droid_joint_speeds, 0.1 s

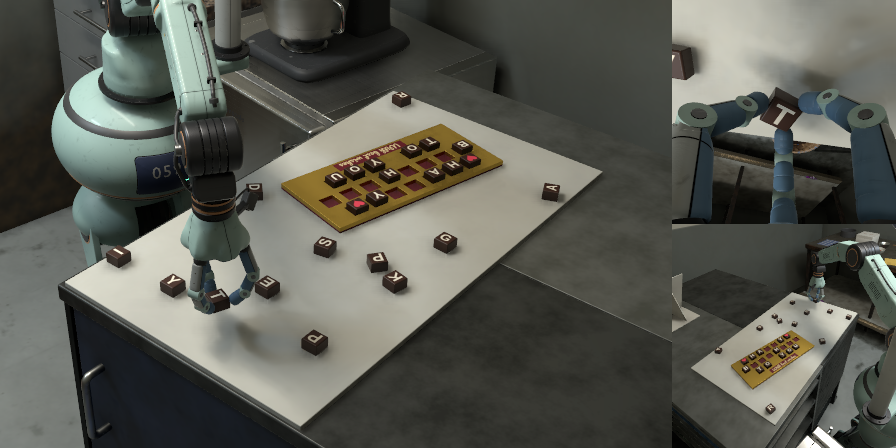R joints 15 51 61 1 64 -15, 625 -170 986, 0 1 -100, 100 -1 0, 30, tips 0 -23 146, 20 11 146, -20 11 146. Torso joints 322. Base. Camera 1744 -713 1962, -69 46 -56, 54 84 3

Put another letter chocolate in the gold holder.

[-0.31, -0.48, 0.81, -0.01, -0.37, 0.93, 0.89, 0.000, 0.000, 0.000, 0.000, 0.000, 0.000, 0.000, 0.000, 0.000, 0.000, 0.000, 0.000, 0.00]
